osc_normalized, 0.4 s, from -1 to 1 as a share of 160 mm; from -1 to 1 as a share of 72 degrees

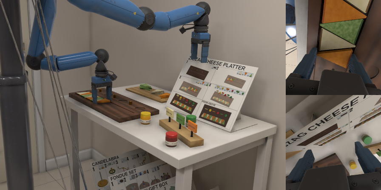R 716 -44 272, 0 0 -100, 0 -100 0, 94. L 289 161 37, 0 0 -100, 94 34 0, 72. Base. Camera -23 -1486 520, 30 92 -26, 95 -30 2

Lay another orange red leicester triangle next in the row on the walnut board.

[0.000, 0.000, 0.000, 0.000, 0.000, 0.000, -1.00, 0.001, 0.013, -0.017, 0.006, -0.002, 0.000, -0.81, 0.000, 0.000, 0.000]
